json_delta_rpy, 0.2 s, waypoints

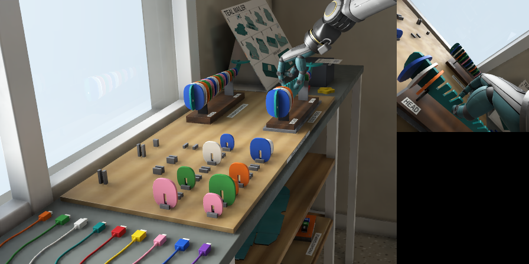R 535 -279 111, 10 -5 -99, 99 -6 10, 10, tips 12 23 104, 13 56 105, 6 36 62. Base. Camera 167 987 457, 43 -84 -34, -90 -43 -6

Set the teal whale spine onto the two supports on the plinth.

{"arm": {"position": {"x": -0.9, "y": 3.1, "z": 7.7}, "rotation": {"roll": 0.1, "pitch": 0.2, "yaw": 0.3}, "grip": 0.21, "thumb": {"thumb_x": 0.0, "thumb_y": -5.0, "thumb_z": 0.0}, "index": {"index_x": 0.0, "index_y": 5.0, "index_z": 0.0}, "middle": {"middle_x": 0.0, "middle_y": 0.3, "middle_z": 0.3}}, "base": {"forward": -0.1, "left": -0.1, "turn_left": 0.0}}
